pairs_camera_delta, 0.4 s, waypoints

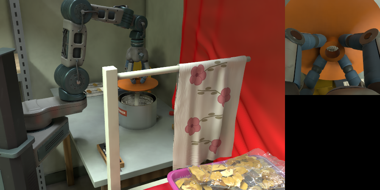R -25 -76 1382, -1 93 37, -83 -21 51, 35, tips 0 -28 156, 27 0 157, 0 26 157, -27 0 156. Base. Camera 1421, 1 -93 -37

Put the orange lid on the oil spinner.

position x=-1 y=+6 z=+8 rotation rx=+0.4 ry=-0.2 rz=+0.0 grip=-15 thumb thumb_x=+0 thumb_y=+19 thumb_z=-9 index index_x=-31 index_y=+0 index_z=-17 middle middle_x=+0 middle_y=-31 middle_z=-17 ring ring_x=+28 ring_y=+0 ring_z=-15 | base forward=+0 left=+0 turn_left=+0.0
